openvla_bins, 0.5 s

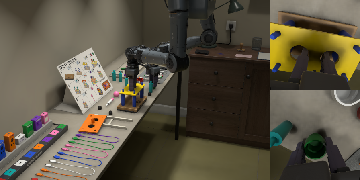R 119 -42 2488, 0 93 37, -44 -33 83, 42. L -13 -16 2211, 0 93 37, 33 -35 88, 28. Base. Camera 926, 0 -93 -37

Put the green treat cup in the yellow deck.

128 118 124 128 128 128 111 126 122 120 128 128 128 109 128 128 128
